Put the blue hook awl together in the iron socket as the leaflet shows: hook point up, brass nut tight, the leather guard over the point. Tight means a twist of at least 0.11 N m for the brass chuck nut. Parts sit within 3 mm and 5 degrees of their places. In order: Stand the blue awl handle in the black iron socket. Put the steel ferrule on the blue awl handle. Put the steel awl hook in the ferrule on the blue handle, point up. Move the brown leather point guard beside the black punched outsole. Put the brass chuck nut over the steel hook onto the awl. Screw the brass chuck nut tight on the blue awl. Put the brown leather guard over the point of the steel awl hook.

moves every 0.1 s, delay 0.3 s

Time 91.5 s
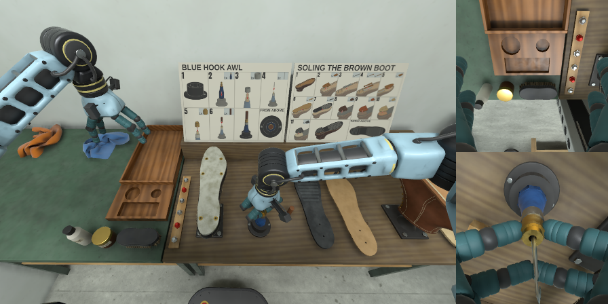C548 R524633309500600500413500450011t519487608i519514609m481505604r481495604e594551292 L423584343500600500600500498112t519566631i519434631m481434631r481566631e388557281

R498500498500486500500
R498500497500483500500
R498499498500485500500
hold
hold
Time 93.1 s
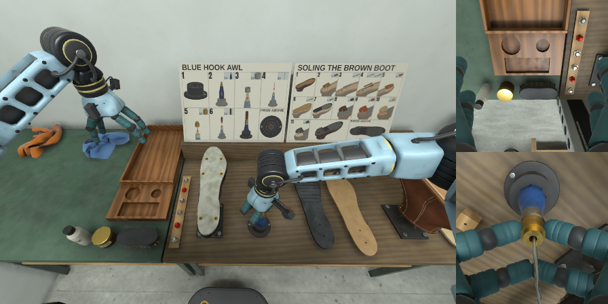C548 R523633308500600500425500434015t519485609i519516610m481507605r481493605e593551292 L423584343500600500600500498112t519566631i519434631m481434631r481566631e388557281

Rt500497500i500502499m500510503r500491503
R500498499i500499500m500506503r500494503
R500491499
R500482499
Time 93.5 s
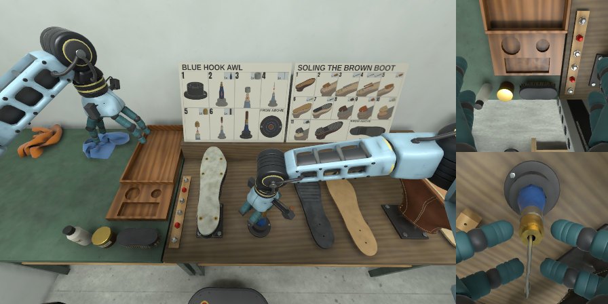C548 R523633308500600500425500434029t519478609i519523609m481516607r481484607e593551292 L423584343500600500600500498112t519566631i519434631m481434631r481566631e388557281

R501472499e503483497
R502463499m500501500e506481495
R509454501e512479490
R517450505499502500500e517479485
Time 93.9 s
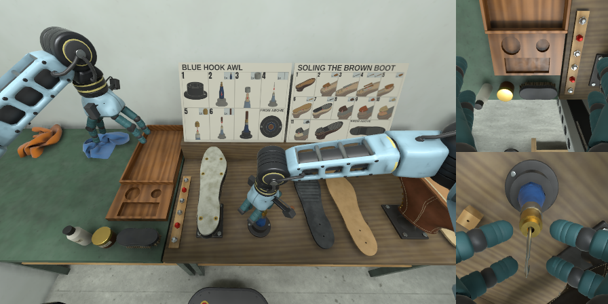C548 R523628308500600501425500434027t519478609i519521609m481520609r481480609e594548292 L423584343500600500600500498112t519566631i519434631m481434631r481566631e388557281

R524463507499509500500
R528482509499516499500
R532501511499521499500
R536513513500523499500
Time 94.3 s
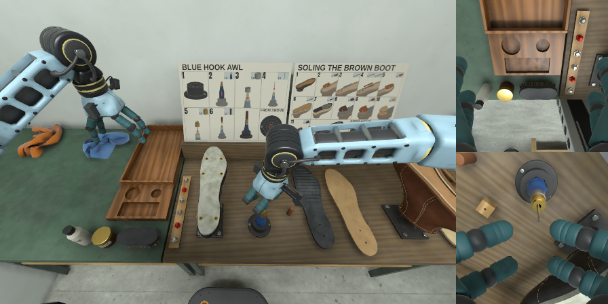C548 R526614309499600501424500435027t519478609i519521609m481521609r481479609e598543289 L423584343500600500600500498112t519566631i519434631m481434631r481566631e388557281

R539520513500523500500
R539523512500523500500
R536524511500523500500
R532527510500522499500
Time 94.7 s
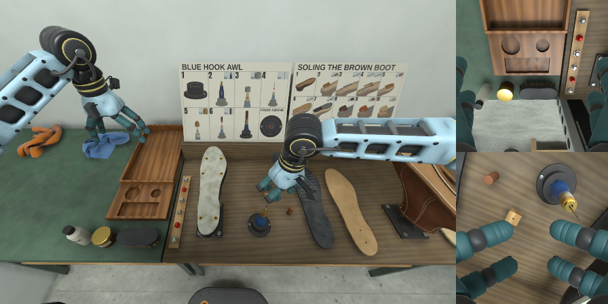C548 R537614313500600500411500454027t519478609i519521609m481521609r481479609e604542283 L423584343500600500600500498112t519566631i519434631m481434631r481566631e388557281

R527539509501515499500
R522551508501508499500e502518500
R514551504e498517504
R507542501e495513506
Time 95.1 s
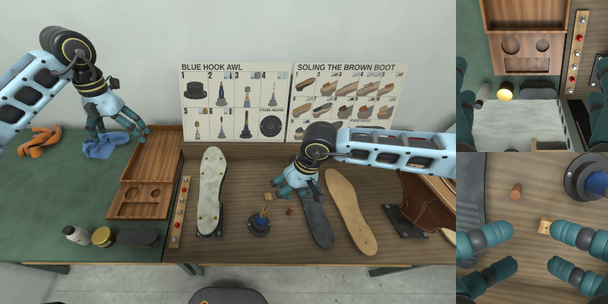C548 R550624318500600499402500481027t519478609i519521609m481521609r481479609e611548277 L423584343500600500600500498112t519566631i519434631m481434631r481566631e388557281

R502525499
R500511499
hold
hold
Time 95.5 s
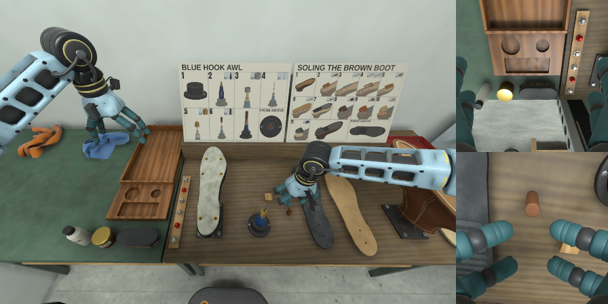C548 R554639319500600500401500484027t519478609i519521609m481521609r481479609e610552278 L423584343500600500600500498112t519566631i519434631m481434631r481566631e388557281

hold
R500508500
R500515500
R500520499
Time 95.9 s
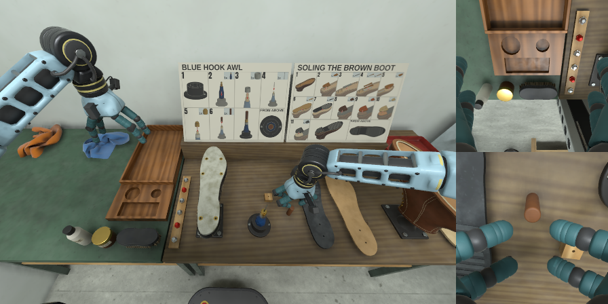C548 R554641319500600500401500484027t519478609i519521609m481521609r481479609e610553279 L423584343500600500600500498112t519566631i519434631m481434631r481566631e388557281

R500520499
R499518499
R500516499
R500511499
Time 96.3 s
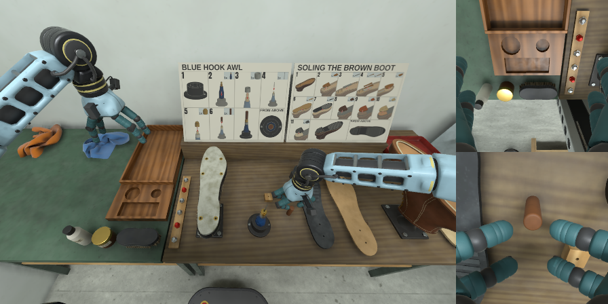C548 R554646319500600500401500484027t519478609i519521609m481521609r481479609e609555279 L423584343500600500600500498112t519566631i519434631m481434631r481566631e388557281

hold
hold
hold
Rt500505500i500495500m500495500r500505500
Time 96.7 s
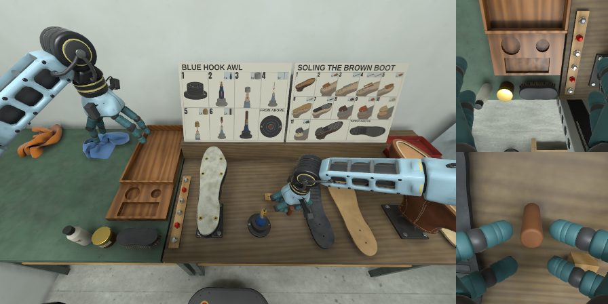C548 R553651319500600500401500484027t519478609i519521609m481521609r481479609e608558281 L423584343500600500600500498112t519566631i519434631m481434631r481566631e388557281

Rt500510500
Rt500505500i500495500m500495500r500505500
Rt500505500i500495500m500495500r500505500
Rt500501500i500497500m500497500r500502500
Rt500502499i500498498m500498498r500502498
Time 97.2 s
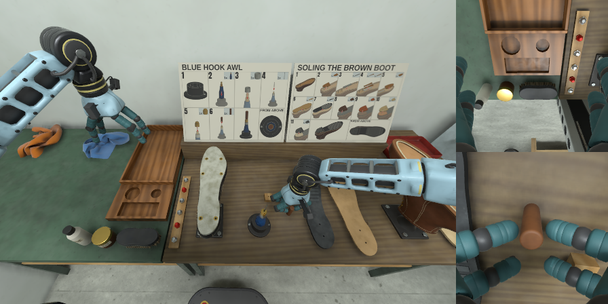C548 R553651319500600500401500484015t519486609i519517609m481517609r481484609e608558281 L423584343500600500600500498112t519566631i519434631m481434631r481566631e388557281

R500498499i500498497m500499498
R500491499t500503499i500496498m500498499r500503499
R500482499
R501472499i500497499
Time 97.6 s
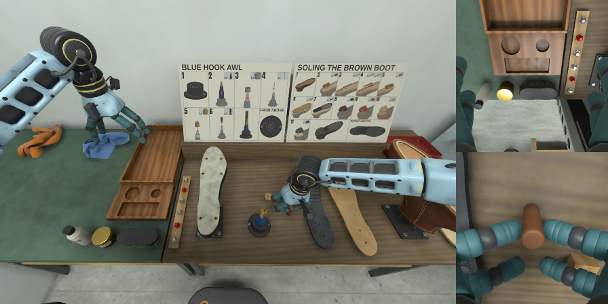C548 R553651319500600500401500484013t519486609i519515609m481514608r481486608e608558281 L423584343500600500600500498112t519566631i519434631m481434631r481566631e388557281

R500463498m500499500
R496449498e506479494 Le501501501
R490438496e504474495
R476433493499496500500
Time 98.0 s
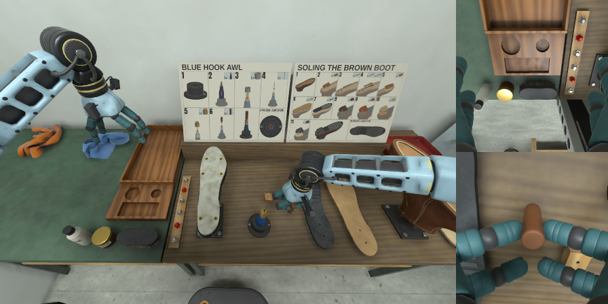C548 R553643319500600501401500484012t519487609i519515609m481512608r481489608e610555279 L423584343500600500600500498112t519566631i519434631m481434631r481566631e388557281

R462436488499493500500
R449444485499490500500
R444453483499489500500
R448464484499490500500
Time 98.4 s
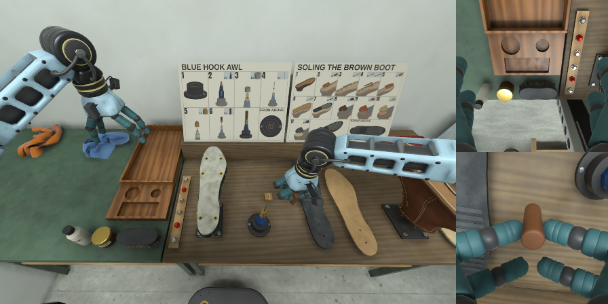C548 R549624318500600501402500482012t519487609i519515609m481512607r481489608e611548277 L423584343500600500600500498112t519566631i519434631m481434631r481566631e388557281

R458473486499491500500
R470483490
R479490492
R488496495
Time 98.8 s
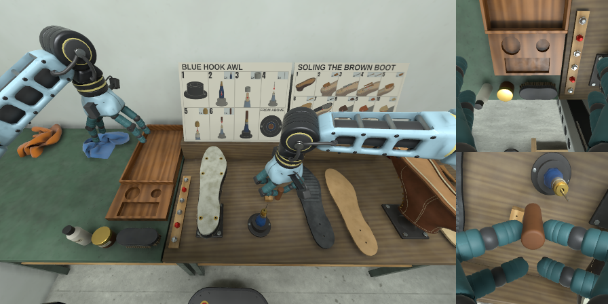C548 R531608313500600501405501470012t519487609i519515609m481512607r481489608e603541285 L423584343500600500600500498112t519566631i519434631m481434631r481566631e389557281

hold
hold
hold
hold
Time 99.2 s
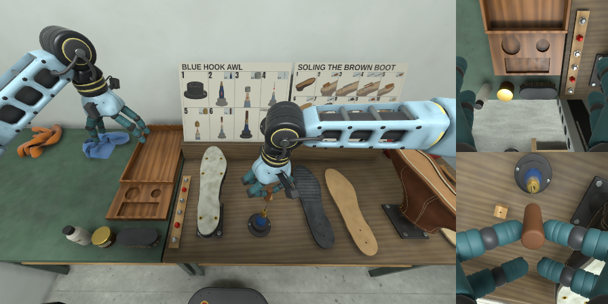C548 R524605311500600500406500467012t519487609i519515609m481512607r481489608e596538289 L423584343500600500600500498112t519566631i519434631m481434631r481566631e388557281

R503505496e501499499
R504510494
R504513493
R503514495
R502514497
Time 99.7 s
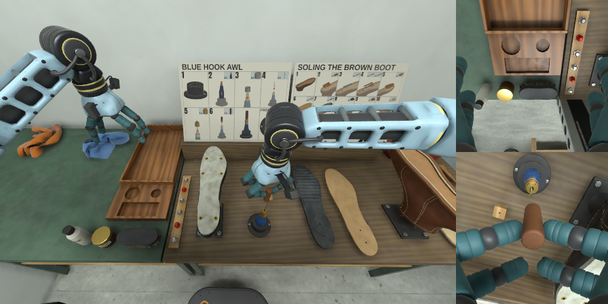C548 R524606311500600500406500467012t519487609i519515609m481512607r481489608e596538289 L423584343500600500600500498112t519566631i519434631m481434631r481566631e388558281

R501514498
R500516498
R500517499
R500516499
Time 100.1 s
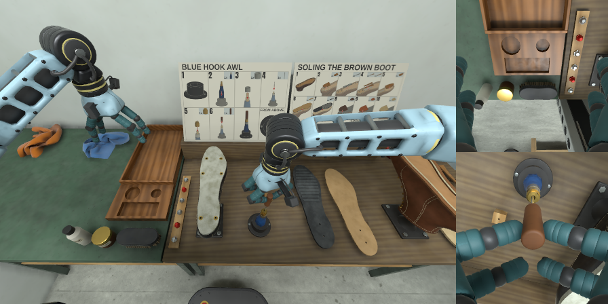C548 R525611309500600500406500467012t519487609i519515609m481512607r481489608e597540289 L423584343500600500600500498112t519566631i519434631m481434631r481566631e388558281

R500514499
R500511499
R501510498
hold
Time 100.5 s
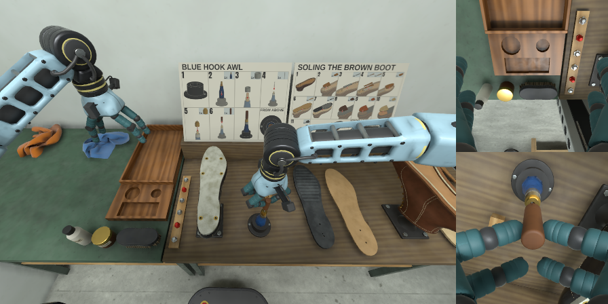C548 R525617309500600500406500467012t519487609i519515609m481512607r481489608e596542290 L423584343500600500600500498112t519566631i519434631m481434631r481566631e388557281

R501503499
hold
R500500499
hold
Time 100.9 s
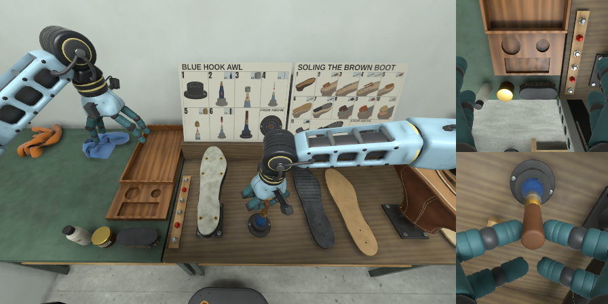C548 R525620309500600500406500467012t519487609i519515609m481512607r481489608e596544290 L423584343500600500600500498112t519566631i519434631m481434631r481566631e388557281

hold
R500501499
R500502499
hold
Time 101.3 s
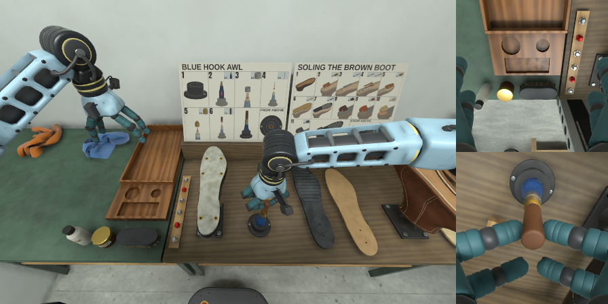C548 R525620309500600500406500467012t519487609i519515609m481512607r481489608e596544290 L423584343500600500600500498112t519566631i519434631m481434631r481566631e388557281

R501501499
hold
hold
Rt500501499i500499500
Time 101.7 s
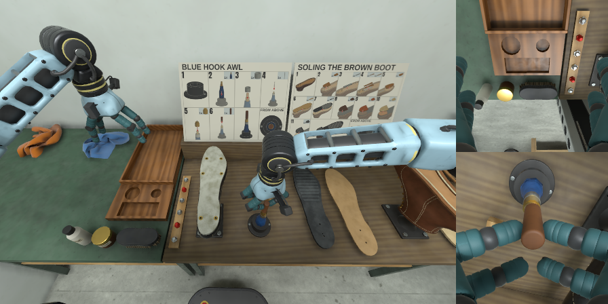C548 R525621309500600500406500467012t519487609i519515609m481512607r481489608e596544290 L423584343500600500600500498112t519566631i519434631m481434631r481566631e388557281

Rt500501500i500501500
Rt500498500i500502500m500502500r500498500
Rt500495500i500504500m500505500r500495500
Rt500489500i500510500m500511501r500488501
Rt500489501i500510501m500511502r500488502
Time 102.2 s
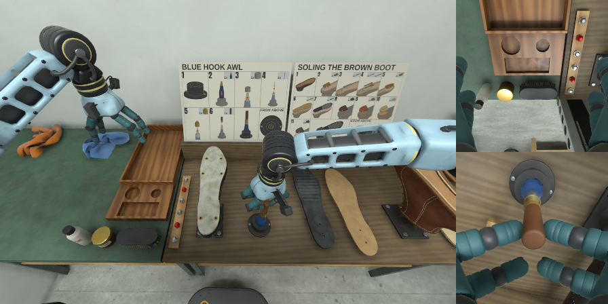C548 R525621309500600500406500467013t519487609i519516609m481512607r481489608e596545290 L423584343500600500600500498112t519566631i519434631m481434631r481566631e388558281

Ri500506500
Rt500497500m500505501r500495501
hold
Rr500498500
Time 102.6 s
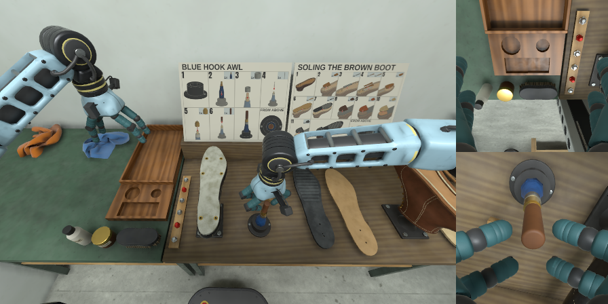C548 R525621309500600500406500467032t519476610i519524610m481522609r481479609e596545290 L423584343500600500600500498112t519566631i519434631m481434631r481566631e388557281

R500496499
R500488499
R501480499
R502475499
R511471498
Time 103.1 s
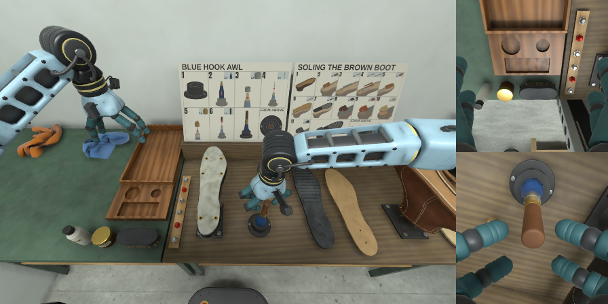C548 R525620309500600500406500467034t519475609i519525610m481525609r481475610e596544290 L423584343500600500600500498112t519566631i519434631m481434631r481566631e388557281

R526466496
R541463493e534487468
R552462492
R550465492
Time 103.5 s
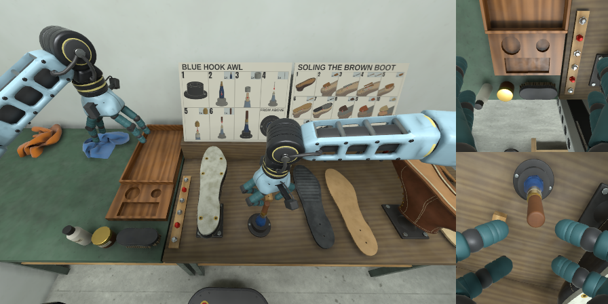C548 R526611309500600500406500467034t519475609i519525610m481525609r481475610e598541289 L423584343500600500600500498112t519566631i519434631m481434631r481566631e389557281

R541472494
R527482496
R514491498
hold
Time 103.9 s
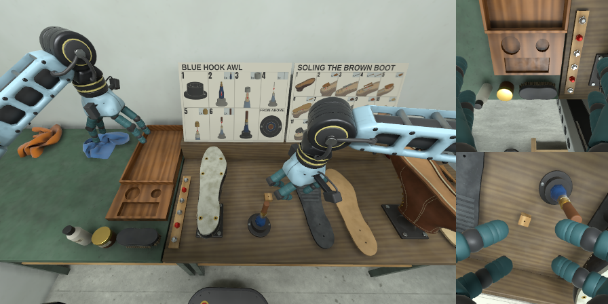C548 R542599307499600501406499467034t519475609i519525610m481525609r481475610e610538276 L423584343500600500600500498112t519566631i519434631m481434631r481566631e388558281

R501499499500500499500
hold
hold
hold
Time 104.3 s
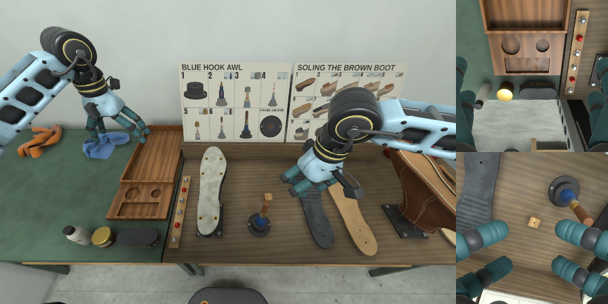C548 R547596306500600500406500467034t519475609i519525610m481525609r481475610e615539270 L423584343500600500600500498112t519566631i519434631m481434631r481566631e388558281

hold
hold
hold
hold
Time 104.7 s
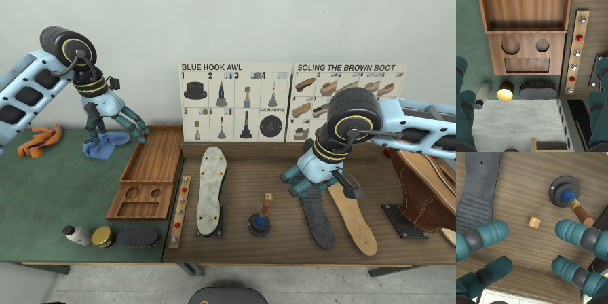C548 R547596306500600500406500467034t519475609i519525610m481525609r481475610e614539270 L423584343500600500600500498112t519566631i519434631m481434631r481566631e388558281

hold
hold
hold
hold
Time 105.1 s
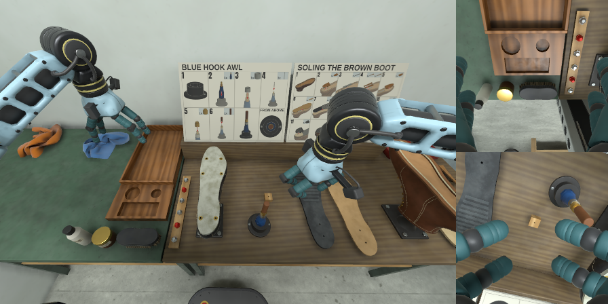C548 R547596306500600500406500467034t519475609i519525610m481525609r481475610e614539270 L423584343500600500600500498112t519566631i519434631m481434631r481566631e388558281

done
